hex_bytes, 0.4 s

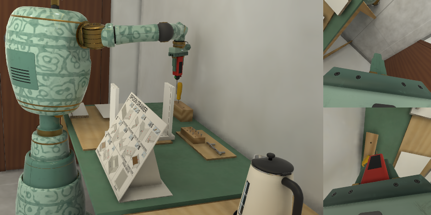R 113 353 1985, 3 100 3, -70 4 -71, 42. L -585 439 2277, 8 100 2, -85 6 53, 0. Base. Camera 644, 2 28 96, 100 -7 0

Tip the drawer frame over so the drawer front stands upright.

7B084B79B7F97EF7E3B568057FB7FC800800800FFF800800800
